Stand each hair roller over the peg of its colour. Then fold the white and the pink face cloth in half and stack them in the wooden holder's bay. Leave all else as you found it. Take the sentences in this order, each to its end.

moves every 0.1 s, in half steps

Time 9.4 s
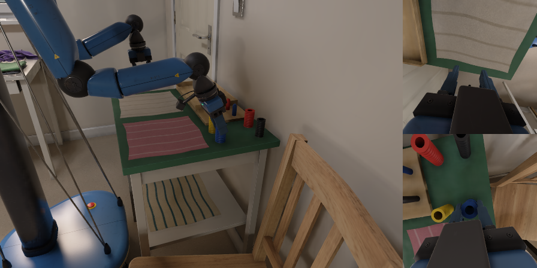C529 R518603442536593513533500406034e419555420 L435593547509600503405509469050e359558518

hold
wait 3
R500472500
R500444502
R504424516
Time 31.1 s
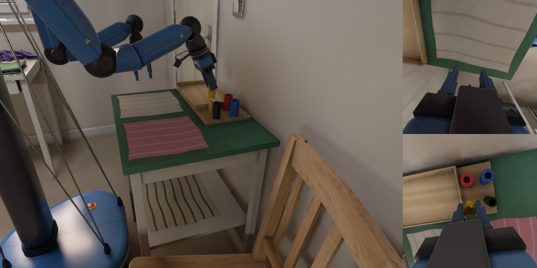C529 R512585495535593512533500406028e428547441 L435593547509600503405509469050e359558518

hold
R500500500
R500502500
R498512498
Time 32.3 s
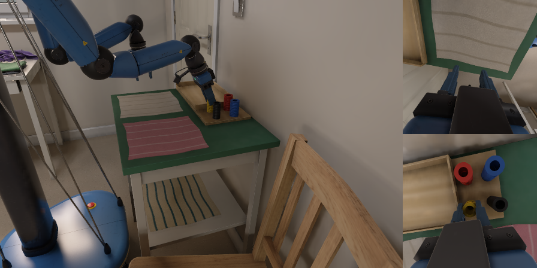C529 R511600495535593512533500406028e426548440 L435593547509600503405509469050e359558518

hold
hold
hold
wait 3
R496470500500498500500
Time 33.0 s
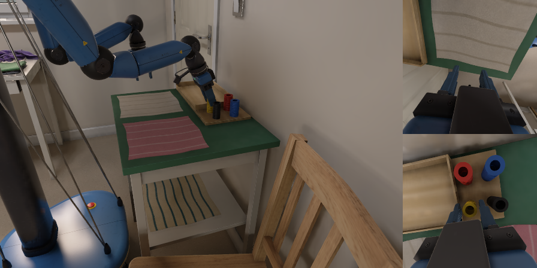C529 R511600495535593512533500406042e426548440 L435593547509600503405509469050e359558518

R490444500500492502508
R464452500496470506500 L498502500500500502500
R438474501492448512500 L498506500500500504500
R424496503490436514500 L498508498498500504500
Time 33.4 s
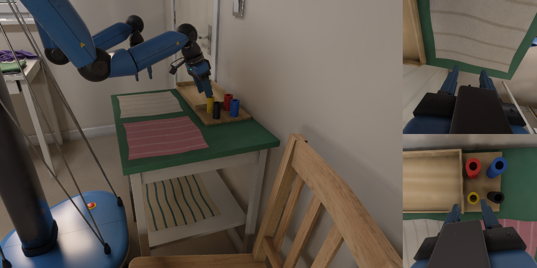C529 R503591495528595517553500415050e424550438 L435594547507600503405508469050e359558518

R422510501488432514500 L498508498498500504500
R420516501486432512500 L498508500
R420516501486432512500 L500508500500500504500
R420516499484432510500 L498508500498500504500
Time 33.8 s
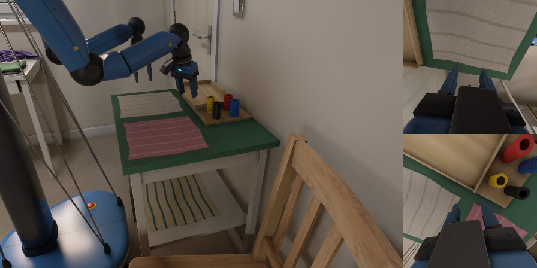C529 R488593495512598518585499447050e419552436 L435596547505600502405505469050e360558518

R422516497484432508500 L498506498498500504500
R424516497482430504500 L498506498498500504500
R424516495482432502500 L500508500
R418522495484438500500 L500516500500500504500
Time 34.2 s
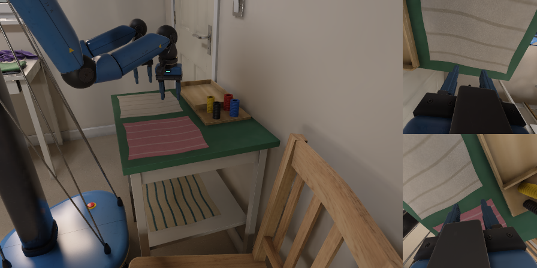C529 R469597494500600507600499504050e413554435 L435598547502600500405502469050e361558518

R416530497486446500500 L498524500
R426534499492466500500 L498530500
R446532499498486500500 L498532500
R470520498 L500520498
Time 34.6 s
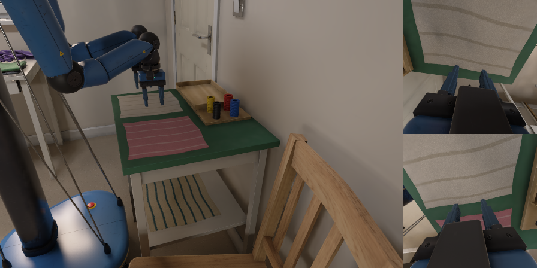C529 R453604494500600500595500531050e405556431 L434604547500600500405500469050e361558518

R490506500500500500500
hold
hold
R500520502 L500520500498500500500
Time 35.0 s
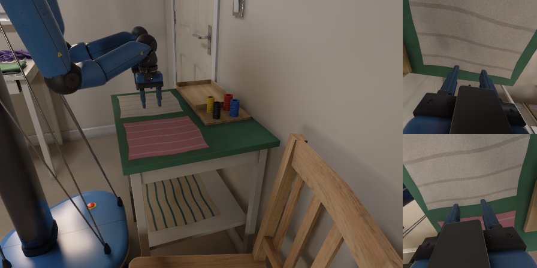C529 R452605494500600500595500531050e404556430 L435605546500600500405500469050e360558518

R498540504 L502540500
R498538504 L502538500
R500526502 L500526500
R500512500 L500512500
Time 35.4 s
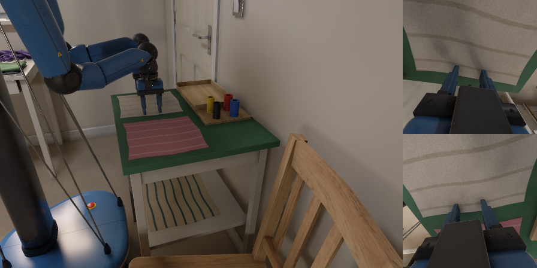C529 R452612494500600500595500531050e404556430 L435612546500600500405500469050e360558518

hold
hold
R500502500500500500490 L500502500500500502490
R500502500500500500490 L500502500500500500490
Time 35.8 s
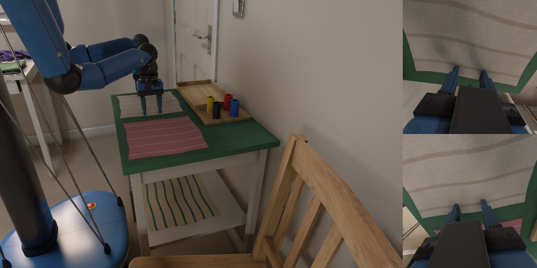C529 R452612494500600500595500531050e404556430 L435612546500600500405500469050e360558518

R500502500500500500490 L500502500500500500490
R500502500500500500490
R502502500500498500490 L500502500500500500490
R502502500500498500490 L500502500500500500490
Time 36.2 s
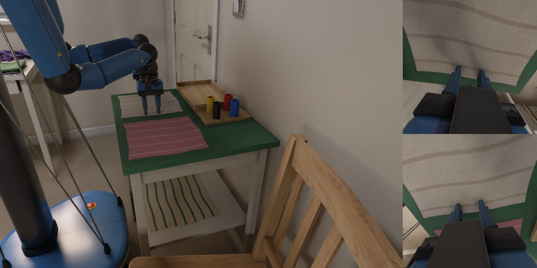C529 R452612494500600500595500532041e404556430 L435612546500600500405500469040e360558518

R500502500500500500490 L500502500500498500490
R500502500500500500490
R500502500500500500490 L500502500500500500490
R502502500500498500490 L500502500500500502490
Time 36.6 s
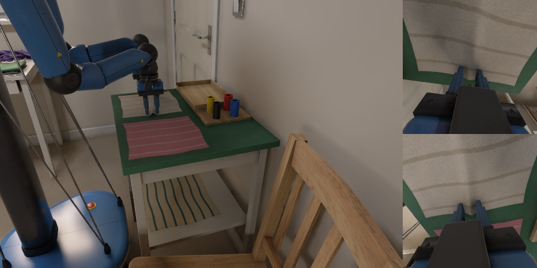C529 R452612494500600500595500532022e404556430 L435612546500600500405500468031e360558518

R502502500500498500490 L500502500500498502490
R500502500500500500490 L500502500500498500490
R500500500500500500490 L500500500500500500490
R500500500500498500490 L498500500498500500494
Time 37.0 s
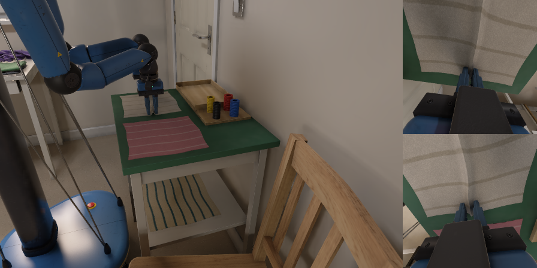C529 R452612494500600500595500532013e404556430 L435612546500600500405500467011e360558518

R502498500500498500494 L500498500498500500494
R500496500500500500495 L500496500500500500500
R500496500 L500496500
hold
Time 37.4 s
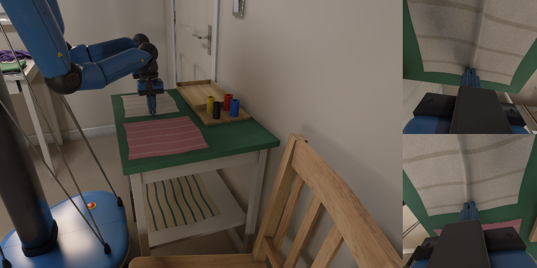C529 R452612494499600500594500533003e404556430 L435612546500600500405500467003e360558518

hold
R502482500500502498500 L500482500500502498500
R506462502500504494500 L504462502502504496500
R514442504504502486500 L512444506506502488500
